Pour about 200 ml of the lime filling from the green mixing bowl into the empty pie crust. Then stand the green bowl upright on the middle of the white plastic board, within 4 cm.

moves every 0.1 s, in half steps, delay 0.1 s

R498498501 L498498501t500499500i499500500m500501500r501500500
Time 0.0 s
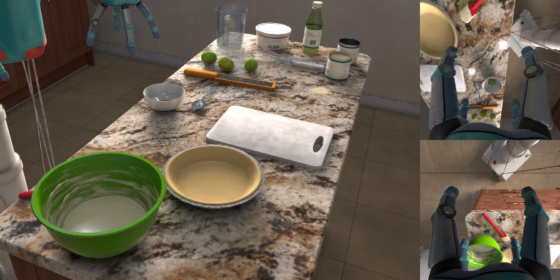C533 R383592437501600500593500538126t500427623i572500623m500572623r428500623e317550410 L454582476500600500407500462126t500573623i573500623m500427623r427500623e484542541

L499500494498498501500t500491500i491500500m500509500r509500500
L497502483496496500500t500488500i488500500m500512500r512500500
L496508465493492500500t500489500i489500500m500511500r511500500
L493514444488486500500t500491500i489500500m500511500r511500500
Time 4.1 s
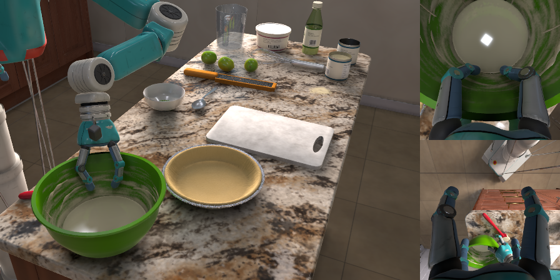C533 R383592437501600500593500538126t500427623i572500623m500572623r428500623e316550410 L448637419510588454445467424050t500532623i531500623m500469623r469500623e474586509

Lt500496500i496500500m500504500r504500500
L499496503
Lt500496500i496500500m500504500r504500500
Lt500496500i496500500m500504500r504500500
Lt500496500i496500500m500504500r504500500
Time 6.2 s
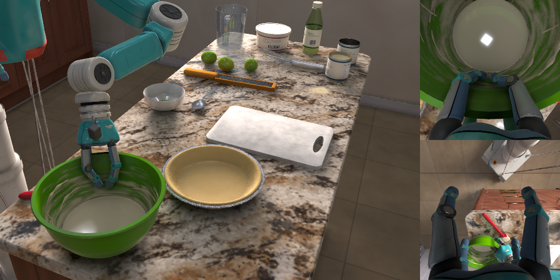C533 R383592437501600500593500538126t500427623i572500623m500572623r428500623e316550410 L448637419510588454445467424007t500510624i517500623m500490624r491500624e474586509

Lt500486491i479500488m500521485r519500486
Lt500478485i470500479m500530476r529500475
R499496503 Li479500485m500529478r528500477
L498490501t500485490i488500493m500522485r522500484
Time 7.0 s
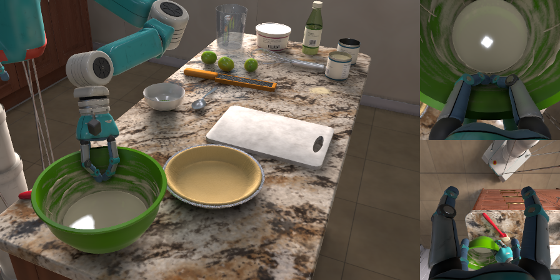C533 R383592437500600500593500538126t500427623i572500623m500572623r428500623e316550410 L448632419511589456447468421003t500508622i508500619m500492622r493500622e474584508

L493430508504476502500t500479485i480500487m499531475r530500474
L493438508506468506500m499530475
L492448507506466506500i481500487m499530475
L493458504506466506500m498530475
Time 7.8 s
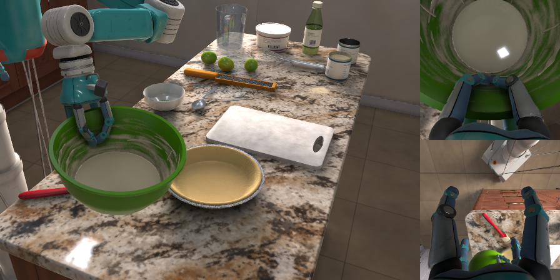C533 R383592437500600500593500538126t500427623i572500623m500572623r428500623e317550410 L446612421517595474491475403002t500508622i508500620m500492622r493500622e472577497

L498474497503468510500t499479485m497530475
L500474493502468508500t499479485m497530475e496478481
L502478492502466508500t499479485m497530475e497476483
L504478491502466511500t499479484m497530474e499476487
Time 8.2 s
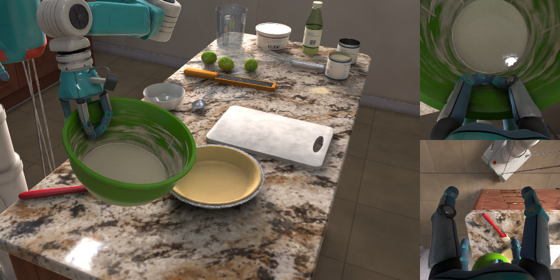C533 R383592437500600500593500538126t500427623i572500623m500572623r428500623e317550410 L446609420514597482515480403002t500508622i508500620m500492622r493500622e471574493

L506478490500468512500t499479484m497531474e500474488
L510478490500468512500t499479484m497530474r531500472e500480493
L510480490500468512500t499479484i483500489m496530474e498488492
L512482489500468512500t499479484m496530474e496496493
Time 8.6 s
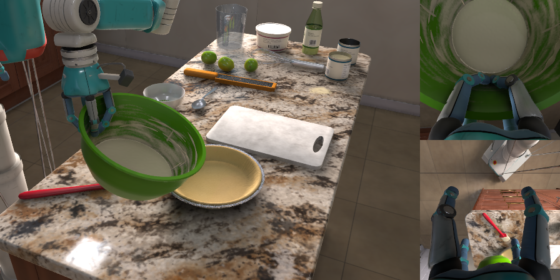C533 R383592437501600500593500538126t500427623i572500623m500572623r428500623e317550410 L448605417507599487544485411002t500508622i508500620m500492622r493500622e470569490

L515482487498468513500t499479484m496531474e496498493
L515484487496468514500t499479484i483500490m496531474e499498498
L518484487495468512500t498479484i484500490m496531474
L521484488495468512500t498479484m496531474r531500471
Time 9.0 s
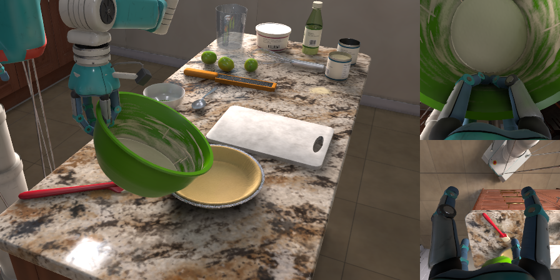C533 R383592437500600500593500538126t500427623i572500623m500572623r428500623e317550410 L451603414499599487563491423002t500508622i508500620m500492622r493500622e469569489

L524484486496468514500t498479484m496531474
L527486487494470513500t498479484m496531474
L528484488494470513500t498479484i485500491m496531474
L530484492492468514500t498479484m496531474
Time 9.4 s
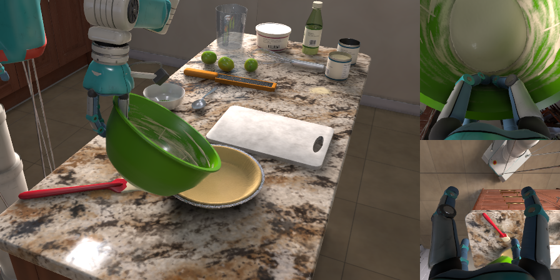C533 R383592437501600500593500538126t500427623i572500623m500572623r428500623e317550410 L457601410490598483581498441002t500508622i508500620m500492622r494500622e470569489

L533484493491468512500t498479483m496531473
L533484493490470510500t498479483m495531473
L534484494488470511500t498479484i486500492m495531474
L533486497490474510500t498479484m495531474
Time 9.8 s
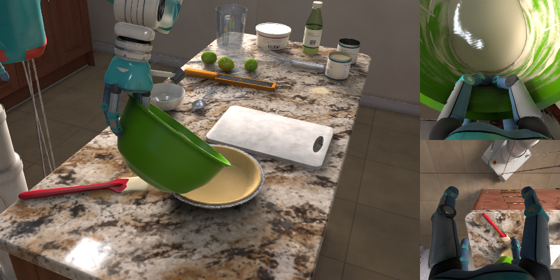C533 R383592437501600500593500538126t500427623i572500623m500572623r428500623e317550410 L465598407483594472593506464002t500508621i508500620m500492622r494500622e471569491

L529486497492478509500t498479484m495531474
L522488499492482507500t498479484m495531473
L517490502493486504500t498479483m495531473
L511490503496490500500t498479484i487501493m495531474
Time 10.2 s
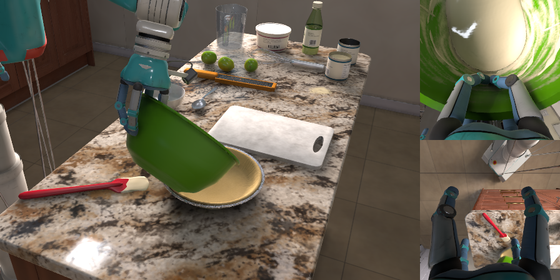C533 R383592437501600500593500538126t500427623i572500623m500572623r428500623e317550410 L471597406481591462597512479002t500508621i508500620m500492622r494500622e473570494

Lt498479484m495531474
Lt498479483m495531473r531500470
Lt498479483m495531473
Lt498478483m495531473
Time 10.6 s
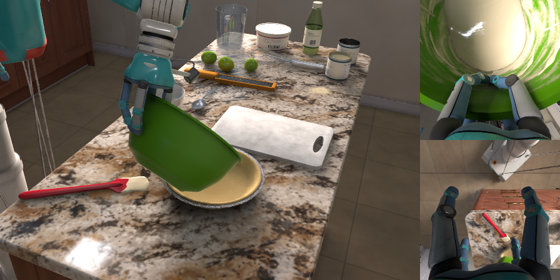C533 R383592437501600500593500538126t500427623i572500623m500572623r428500623e317550410 L472596406481590460598512482002t500508621i508500620m500492622r494500622e473571496

Lt498478483i488501493m495531473r531500471
L497492502502500499500t498478483m494531473
L495492503t498478483i488501494m494531473
Lt498478483m494531473
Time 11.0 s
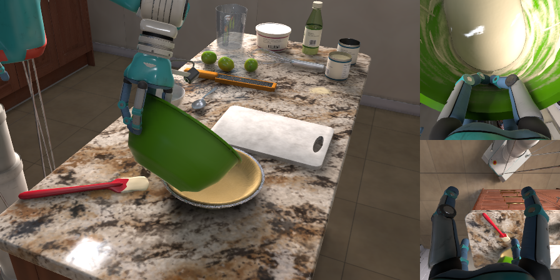C533 R383592437500600500593500538126t500427623i572500623m500572623r428500623e317550410 L472596406481590461598513482002t500508621i508500620m500492622r494500622e473570495

Lt498478483i489501494m494531473
Lt498478483i489501494m494531473
Lt498478483i489501494m494531473
Lt498478483i489501494m494531473
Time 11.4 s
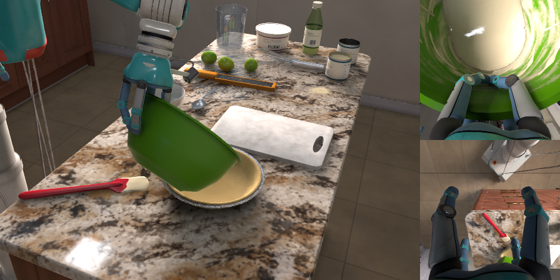C533 R383592437500600500593500538126t500427623i572500623m500572623r428500623e317550410 L471596406481590461597513482002t500508621i508500620m500492622r494500622e473570495

Lt498478483i490501495m494531473
Lt498478483i490501495m494531473
Lt498478483i490501495m494531473
Lt498478483i490501495m494531473
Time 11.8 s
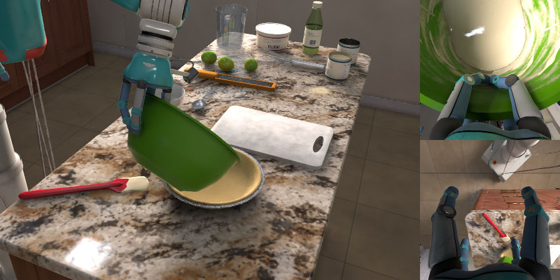C533 R383592437500600500593500538126t500427623i572500623m500572623r428500623e317550410 L471596406481590461597513482002t500508621i508500620m500493622r494500622e473570495

L501492506498500501500t498478483i490501495m494531473r531501470
L506488510495500503500t497478483i491501495m494531473
L511484515491500505500t497478483i491501496m493531473
L516480521487500510500t497478483i491501496m493531473
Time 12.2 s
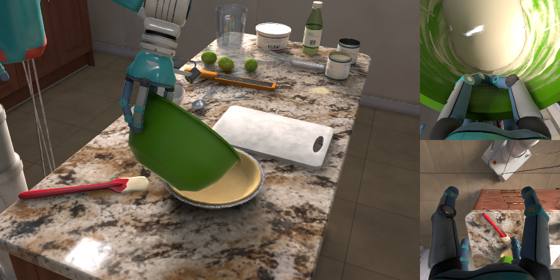C533 R383592437501600500593500538126t500427623i572500623m500572623r428500623e317550410 L472595407478588458597515481002t500508621i508500620m500493622r494500622e474571497

L519480526485500513500t497478483i491501496m493531473
L521478529483500514500t497478483i491501496m493531473r531501470
L522480531482500513500t497478483i491501496m493531473r531501470
L524480530482500513500t497478483i492501496m493531473r531501470
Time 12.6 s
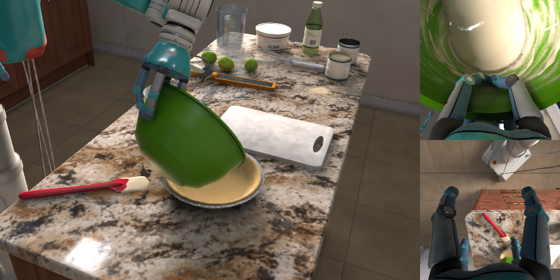C533 R383592437501600500593500538126t500427623i572500623m500572623r428500623e317550410 L477592412469580448595523479002t500508621i508500621m500493622r494500622e477574505

L524478530485500513500t497478483i492501496m493531473r531501470
L523480528485500513500t497478483i492501496m493530473r531501470
L524480530483500514500t497478483i492501496m493530473r531501470
L525478532481500515500t497478483i492501496m493530473r531501470
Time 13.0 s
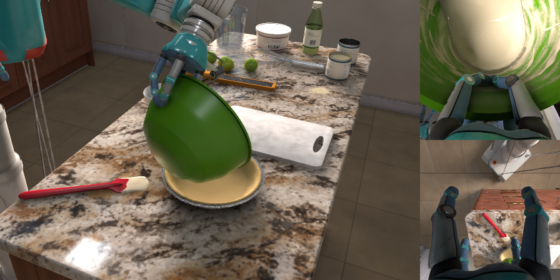C533 R383592437501600500593500538126t500427623i572500623m500572623r428500623e317550410 L482588418461568439592531475002t500508621i508500621m500493622r494500622e479577513

L525478532483500514500t497478483i492501496m493530473r531501470
L522480531483500514500t497478483i493501497m493530473r531501470
L522480531483500514500t497478483i493501497m493530473r531501470
L525482532483500514500t497478483i493501497m492530474r531501470
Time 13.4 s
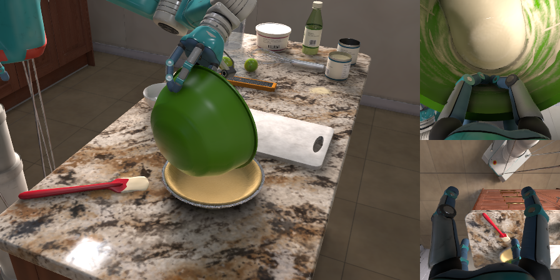C533 R383592437501600500593500538126t500427623i572500623m500572623r428500623e317550410 L488584424453554430587539471002t500508621i508500621m500493622r494500622e479580520

L526484533482500513500t497478483i493501497m492530474r531501470
L526488533483500514500t497478483i493501497m492530474r531501470e493522516
L523488533481500515500t497478483i493501497m492530474r531501470
L522490531483500514500t497478483i493501497m492530474r531501470
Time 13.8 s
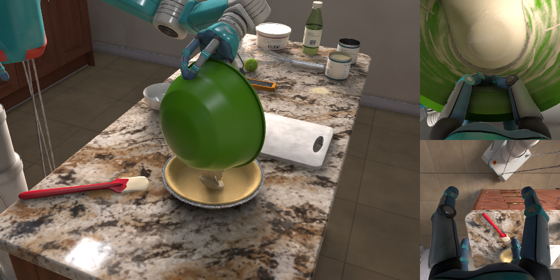C533 R383592437501600500593500538126t500427623i572500623m500572623r428500623e317550410 L494582430447539424583545465002t500508621i509500621m500493622r494500622e479584524

L520492527485500511500t497478483i493501497m492530474r531501470
L517494522489500509500t497478483i493501497m492530474r531501470
L508494514492500507500t497478483i493501497m492530474r531501470
L501496506t497478483i493501497m492530474r531501470
